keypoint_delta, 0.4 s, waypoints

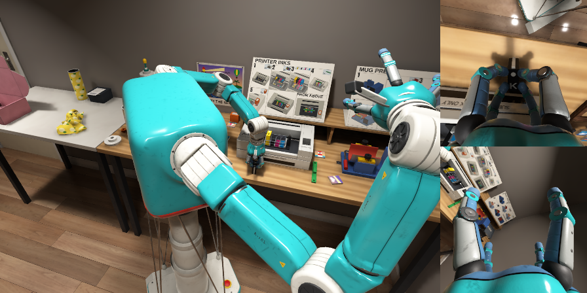R 314 209 461, 30 10 95, 88 -41 -24, 126, tips 0 -73 123, 72 0 123, 0 72 123, -72 0 123. L 154 796 967, 0 100 1, -82 1 -58, 24, tips 0 18 121, 20 0 122, 0 -20 122, -19 0 121. Base. Camera 1665, -1 58 81, 100 1 0

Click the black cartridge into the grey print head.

R500500500500500500500500500 L501465500512499509488500492t500469474i456500456m500542458r542500459 B501500501
